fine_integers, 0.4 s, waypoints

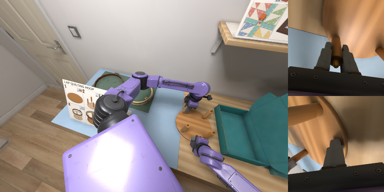R 434 17 877, 44 38 -81, -61 -54 -58, 0. L 525 188 932, 0 -1 -100, -70 -71 0, 24. Base. Head 58 54. Camera 87 63 1533, 31 51 -80, 85 -52 0
43448,1694,87704,-23277,10536,-3373,0,52498,18802,93179,29046,-11876,71,2392,0,0,0,10182,9352

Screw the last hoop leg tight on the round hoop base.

43523,1573,87340,-23358,10557,-3456,22,52569,18890,93219,29071,-11843,54,3494,54,3,-8,10169,9349
